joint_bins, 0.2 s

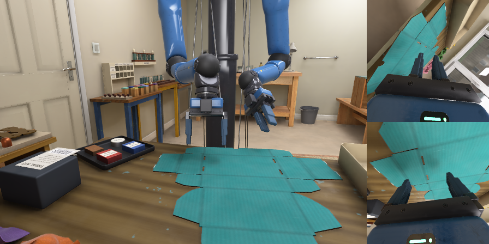R joints -33 12 85 -9 -79 26, 514 27 67, 35 5 -94, -14 99 1, 90. L joints -26 -30 114 -50 -52 1, 395 202 92, 78 30 -56, 34 55 76, 24. Torso joints 711. Base. Camera 1119 135 288, -93 -27 -26, -27 96 -2

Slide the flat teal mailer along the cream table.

119 133 115 120 144 137 244 109 122 111 83 139 165 66 128 128 128 128
